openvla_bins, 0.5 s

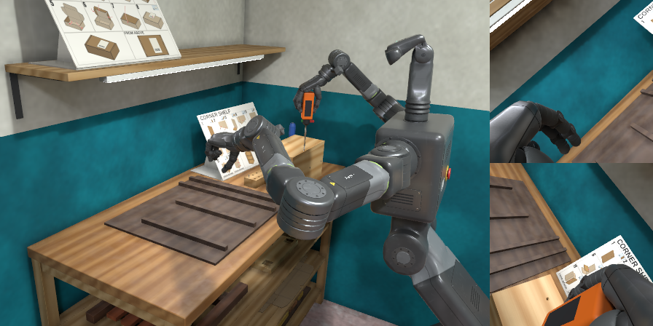R 247 -212 1663, -5 93 35, -100 -4 -2, 36, tips 15 21 124, 21 72 126, 4 72 125, -13 69 121, -28 68 109. L -76 0 1234, -33 74 58, 63 63 -45, 38, tips 15 -20 124, 24 -73 125, 6 -73 125, -10 -40 66, -21 -39 60. Base. Camera 689, 3 -94 -34

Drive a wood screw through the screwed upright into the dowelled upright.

128 132 130 128 128 128 56 128 128 128 128 128 128 128 128 128 128 128 128 128 128 128 128 128 128 128 128 128 102 128 128 128 128 128 128 128 128 128 128 128 128 128 128 128 128 128 128
